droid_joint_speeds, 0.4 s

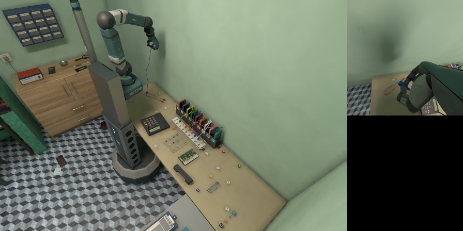R joints -7 -15 129 53 66, 394 80 533, -12 54 -83, 55 -66 -51, 0, tips 20 37 106, 18 58 107, 6 45 63. Torso joints 806. Base. Camera -541 -1028 1249, 51 46 -73, 68 -73 1

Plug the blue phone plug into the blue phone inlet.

[0.56, -0.04, 0.07, 0.08, 0.33, 1.00, 0.000, 0.000, 0.000, 0.000, 0.000, 0.000, 0.000, 0.000, 0.000, 0.000, 0.000, 0.000, 0.000]
